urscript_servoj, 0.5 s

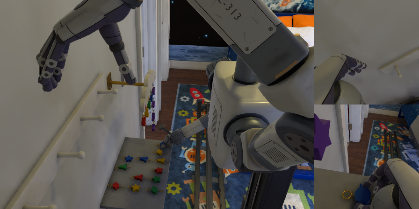R joints -27 33 -6 84 156 57 -26, 282 -544 17, 48 -15 -86, -30 -95 0, 18, tips 15 23 124, 15 68 126, 7 43 74, -10 40 66, -21 39 60. L joints 0 136 43 73 125 -96 15, 414 368 921, 0 0 -100, -100 0 0, 96, tips 15 12 123, 21 -106 124, 4 -106 125, -13 -107 122, -28 -104 102. Torso joints 941. Base. Camera 310 763 1120, 1 -85 -53, -100 -1 0
servoj([-0.4775, 0.5767, -0.0998, 1.4654, 2.7174, 0.9876, -0.4611]) # right
rq_move(207) # right
set_thumb([0.015, 0.023, 0.124]) # right
set_index([0.015, 0.068, 0.126]) # right
set_middle([0.007, 0.043, 0.074]) # right
set_ring([-0.010, 0.040, 0.066]) # right
set_little([-0.021, 0.039, 0.060]) # right
servoj([-0.0078, 2.3742, 0.7451, 1.2724, 2.1776, -1.6684, 0.2680]) # left
rq_move(0) # left
set_thumb([0.015, 0.012, 0.123]) # left
set_index([0.021, -0.106, 0.124]) # left
set_middle([0.004, -0.106, 0.125]) # left
set_ring([-0.013, -0.107, 0.122]) # left
set_little([-0.028, -0.104, 0.102]) # left
set_torso([0.941])
set_base([0.000, 0.000, 0.0000])

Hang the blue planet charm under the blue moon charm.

servoj([-0.5675, 0.5913, -0.0536, 1.6043, 2.7084, 1.0306, -0.4399]) # right
rq_move(251) # right
set_thumb([0.016, 0.034, 0.122]) # right
set_index([0.017, 0.056, 0.122]) # right
set_middle([0.007, 0.043, 0.070]) # right
set_ring([-0.010, 0.040, 0.061]) # right
set_little([-0.020, 0.039, 0.055]) # right
servoj([-0.0060, 2.3727, 0.7449, 1.2733, 2.1772, -1.6693, 0.2679]) # left
set_base([0.000, 0.000, 0.0001])
